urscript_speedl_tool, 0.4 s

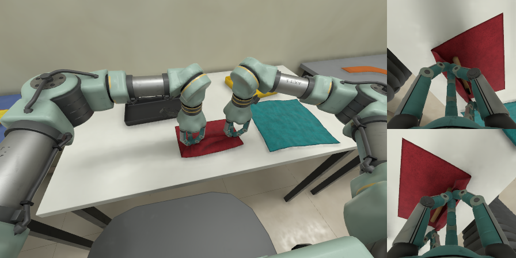R 147 441 402, 0 100 5, 13 5 -99, 0, tips 0 -6 147, 9 5 147, -5 3 147. L -9 441 365, -3 100 4, -31 -5 95, 0, tips 0 2 146, 7 -6 147, -7 -5 148. Base. Head -11 46. Camera 499, 0 72 69, 100 0 0

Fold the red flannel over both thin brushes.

speedl(in_tool([-0.002, -0.052, 0.055, -0.01, 0.00, 0.00]), a=5) # right
rq_move(200) # right
set_thumb([0.000, 0.000, 0.000]) # right
set_index([0.000, 0.000, 0.000]) # right
set_middle([0.000, 0.000, 0.000]) # right
speedl(in_tool([-0.006, 0.054, 0.055, 0.03, 0.00, 0.00]), a=5) # left
rq_move(193) # left
set_thumb([0.000, 0.000, 0.000]) # left
set_index([0.000, 0.000, 0.000]) # left
set_middle([0.000, 0.000, 0.000]) # left
set_base([0.000, 0.000, 0.000])
set_head([0.00, 0.00])
